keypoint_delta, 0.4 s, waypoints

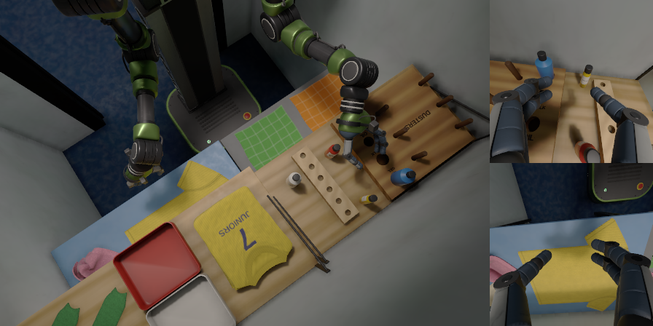R -351 1175 174, 0 100 0, 82 0 57, 60, tips 0 -39 145, 12 38 146, -12 38 146. L 346 909 192, 50 53 -68, -80 0 -59, 57, tips 0 38 145, 12 -36 146, -12 -37 146. Base. Camera 1376, 0 98 19, 100 0 0

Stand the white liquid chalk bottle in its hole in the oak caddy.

R500500500496500497504500503t500500500i500500500m500500500 L369518513427492487459492446t500501500i500500500m500500500 B500500500
